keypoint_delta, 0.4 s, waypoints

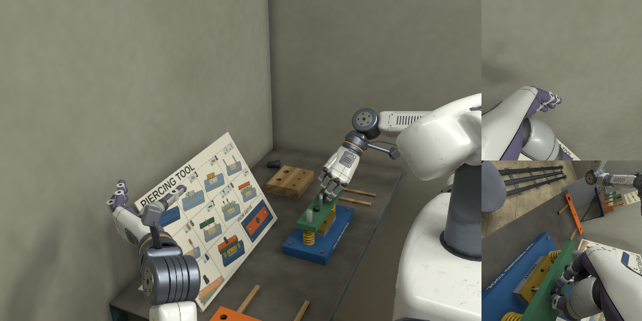R 202 698 1143, -42 89 19, -38 1 -92, 4, tips 15 32 125, 16 58 126, 7 45 64, -10 42 57, -22 41 52. L -194 436 772, 21 -13 97, 98 -2 -22, 96, tips 15 12 123, 21 -106 124, 4 -106 125, -13 -107 122, -28 -104 102. Base. Camera 1632, -3 45 89, 100 6 0

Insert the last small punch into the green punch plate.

R500493500504500509496500491t500493500i499509499m500500502r500499502l501499501 L500500500
